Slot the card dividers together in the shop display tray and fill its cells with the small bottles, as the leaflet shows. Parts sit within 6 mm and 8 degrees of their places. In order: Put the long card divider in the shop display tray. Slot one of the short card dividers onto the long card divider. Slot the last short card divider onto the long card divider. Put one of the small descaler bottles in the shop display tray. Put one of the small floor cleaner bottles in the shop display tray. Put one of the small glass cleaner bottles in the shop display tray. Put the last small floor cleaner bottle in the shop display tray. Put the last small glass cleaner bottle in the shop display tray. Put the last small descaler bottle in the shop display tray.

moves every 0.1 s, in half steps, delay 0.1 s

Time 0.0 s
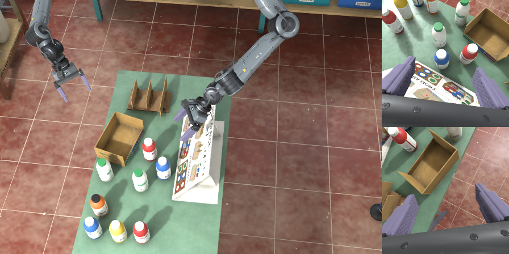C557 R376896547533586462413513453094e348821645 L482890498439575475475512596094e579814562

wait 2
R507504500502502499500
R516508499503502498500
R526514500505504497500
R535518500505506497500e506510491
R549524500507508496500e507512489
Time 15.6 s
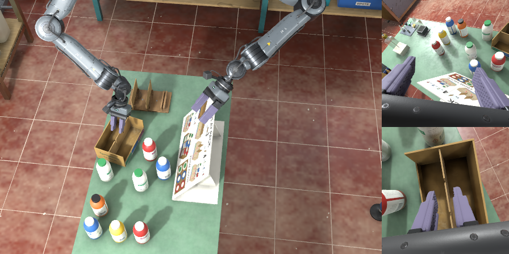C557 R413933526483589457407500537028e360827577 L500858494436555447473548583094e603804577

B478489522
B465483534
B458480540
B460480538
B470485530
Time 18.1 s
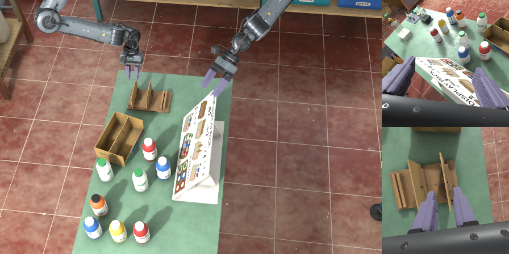C557 R426927594496594465401500512028e354830592 L511858522444555438461548579094e601804619

hold
hold
hold
hold
R500520488
R499542479
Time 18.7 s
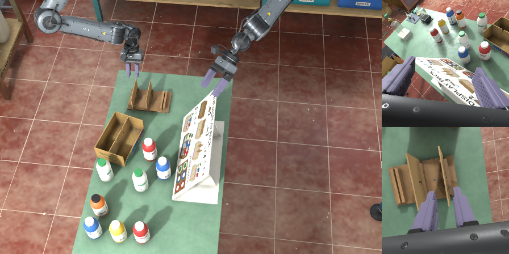C557 R426927596496594466401500512028e354831592 L511858522444555438461548579094e601804619

R499560484
R500568496
R501552502
R501530502
R498514501
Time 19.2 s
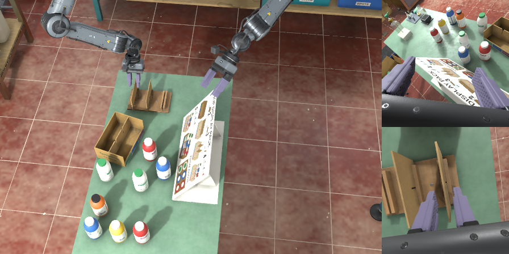C557 R426941593496594466401500512028e362834589 L511859522444555438461548579094e601804619

hold
hold
hold
R500500500500500500472
hold
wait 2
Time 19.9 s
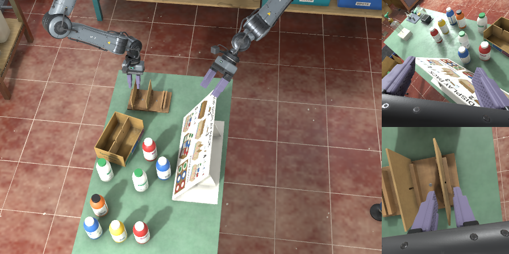C557 R426944593496594466401500512023e363834589 L511858522444555438461548579094e601804619

hold
hold
hold
hold
R500474500
R499448498500498500500
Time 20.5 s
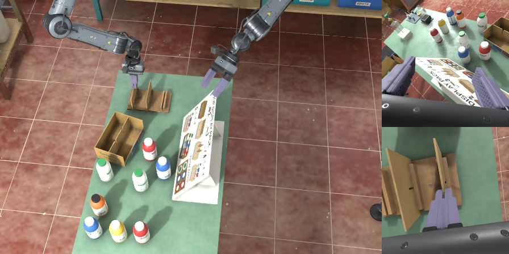C557 R426943593496594466401500512002e363834589 L511858522444555438461548579094e601804619

R495436489500490500500
R491434477500480500500
R486440462500472500500
R483452449500466500500
R479464440500464500500
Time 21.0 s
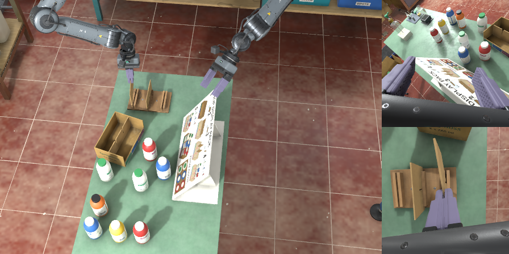C557 R424926587502594466400500495002e354824586 L511858522444555438461548578094e601804619

R478472434500464500500e463442493
R478478429500462500500e456458516
R478486429500462500500e463464513
R480492425500464500500
R479496424500464500500
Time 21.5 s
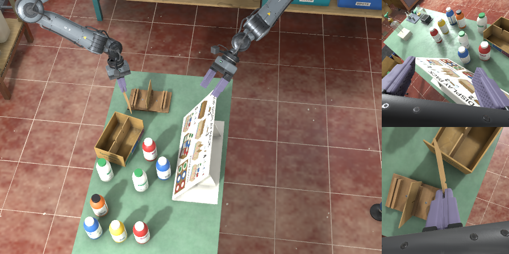C557 R418920568514594469408500460002e344809584 L511859522444555438461548579094e601804619

R477500425500464500500
R477500425500464500500e491482501
R479500424500464500500e496490500
R477500425500464500500e506484487
R481498423500462500500
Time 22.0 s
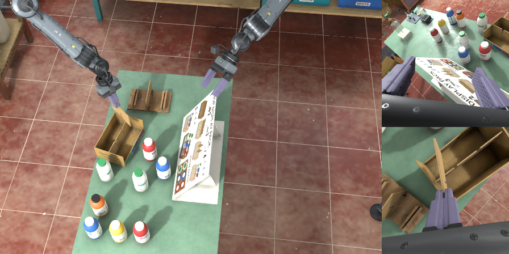C557 R412920547523594475428500431002e342803583 L511858522444555438461548578094e601804619

R481498423500462500500
R481500423500464500500
R480502425500466500500
R484500435500470500500
R487498449500476500500
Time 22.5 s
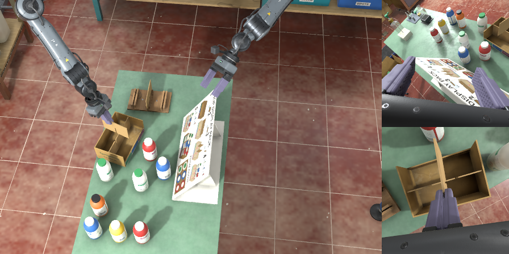C557 R407920528530594484453500412002e349799575 L511858522444555438461548578094e600804619

R492500472500486500500
hold
hold
hold
R503508501
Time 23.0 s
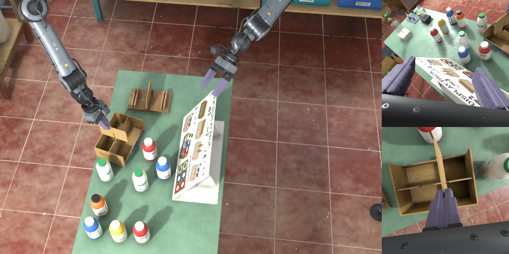C557 R405920521532594488464500407002e353799572 L511858522444555438461548579094e600804619

R505518504
R505524504
R503526501
R497526499
R497524502
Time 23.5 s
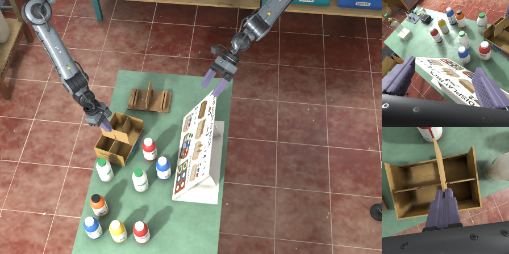C557 R406924521532594488464500407002e355802572 L511858522444555438461548578094e600804619

R498524501
R499528498
R498530497
R498528497
R499526498
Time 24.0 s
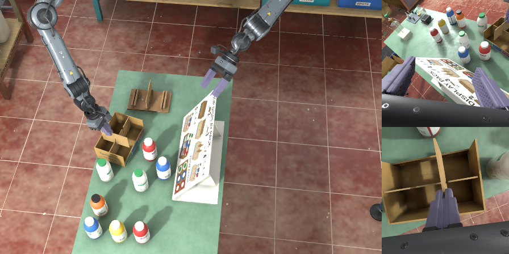C557 R405933521532594488464500407002e359808572 L511858522444555438461548578094e600804619

R497524499
R498530501
R500534500
R500534500
R502530499
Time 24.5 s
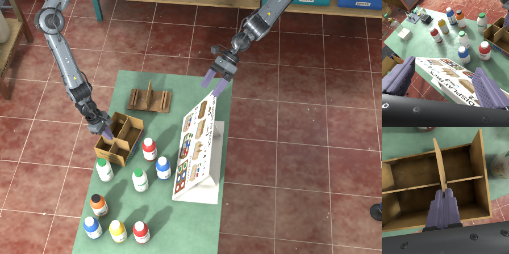C557 R405941521532594488464500407002e363814572 L511858522444555438461548579094e600804619

R500522500
R500512500
hold
hold
R500502500500500500526
hold
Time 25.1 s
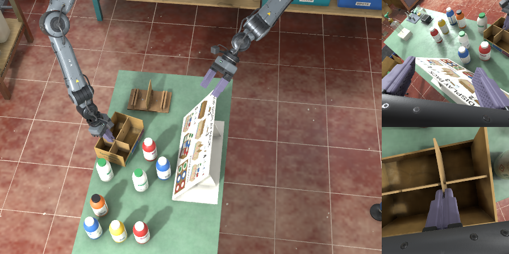C557 R405945521532594488464500407002e367818572 L511858522444555438461548578094e600804619

hold
hold
hold
hold
hold
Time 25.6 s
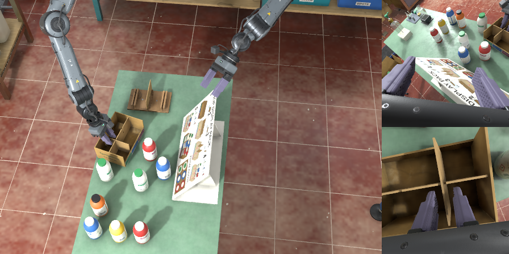C557 R405945521532594488464500407028e367818573 L511858522444555438461548579094e600804619

hold
R500476500
R503454505500502500500
R508448521499512498500
R520458544499524498500
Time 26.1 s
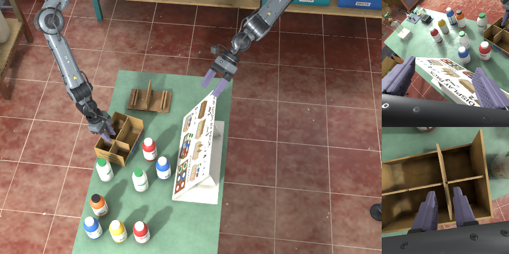C557 R406940521532594487463500407028e363814572 L511858522444555438461548578094e601804619

R529472562498532497500e449480524
R536482567497534495500e458494528
R537488571499536494500
R538492573498536497500
R537494571496536498500
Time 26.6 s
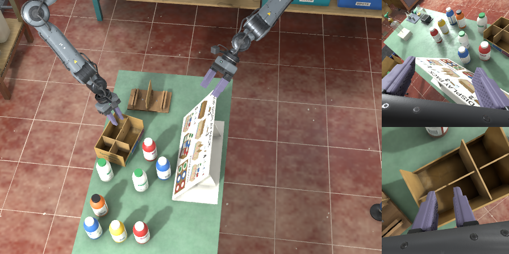C557 R414932539529592475435500424028e350810579 L511859522444555438461548579094e601804619

R538494570497536495500
R537494571497536495500
R537492571496536498500
R540492572496536498500
R540494569494536499500
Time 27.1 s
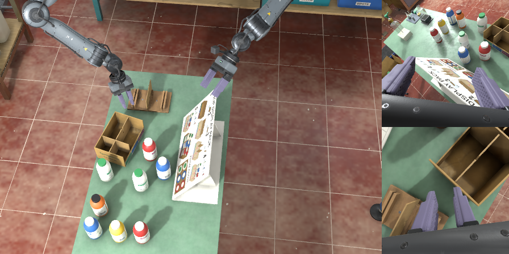C557 R425930559521591463413500451028e347818587 L511858522444555438461548579094e600804619

R539494567494536499500
R540494569494536499500e533544508
R537494569494536499500e545544501
R539494567494536499500e558544495
R539494567496536500500e573542488
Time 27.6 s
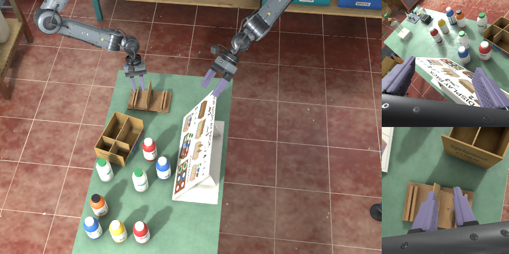C557 R435928578508588454401500484028e355830590 L511859522444555438461548579094e601804619

R537492564496536500500
R532494556496530500500
R526496543496522500500
R514498522498512501500
hold
